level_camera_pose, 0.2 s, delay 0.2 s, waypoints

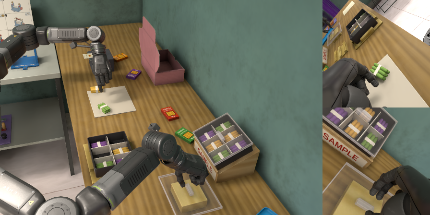R 120 771 698, 4 100 1, 94 -4 33, 26, tips 15 26 125, 24 67 126, 7 67 125, -10 40 66, -22 39 60. L -234 782 1243, 6 100 0, -24 2 97, 25, tips 15 -19 124, 15 -74 125, 7 -44 74, -10 -41 66, -21 -39 59. Base. Camera 853, 2 58 81, 100 -4 0
R530693424504600501594496533026t500500500i500500500m500500500r500500500l500500500 L442695561506600500476502597025t500500500i500500500m500500500r500500500l500500500 B500500500

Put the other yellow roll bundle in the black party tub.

R530693424503600502595497532026i500500499l501500501 L440700577502600498479503598024t499499500i500501500m500500499
